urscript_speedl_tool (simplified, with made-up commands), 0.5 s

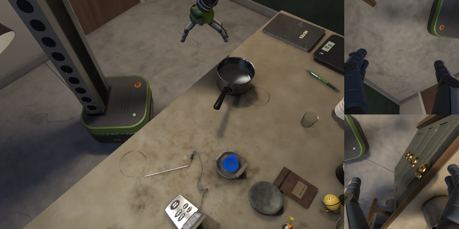R 76 654 778, 9 100 -2, 98 -10 -15, 126, tips 0 -88 138, 12 89 137, -12 89 137. L 75 658 1223, 0 100 0, -100 0 1, 126, tips 0 75 145, 12 -74 147, -12 -74 147. Camera 1602, -7 84 54, 100 8 0

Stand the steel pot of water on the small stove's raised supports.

right: speedl(in_tool([-0.016, 0.036, -0.023, -0.62, -0.03, 0.91]), a=5)
right: rq_move(0)
right: set_thumb([0.000, 0.014, 0.009])
right: set_index([0.000, -0.011, 0.009])
right: set_middle([0.000, -0.011, 0.009])
left: speedl(in_tool([0.000, 0.001, 0.000, 0.00, 0.00, 0.00]), a=5)
left: rq_move(0)
left: set_thumb([0.000, 0.000, 0.000])
left: set_index([0.000, 0.000, 0.000])
left: set_middle([0.000, 0.000, 0.000])
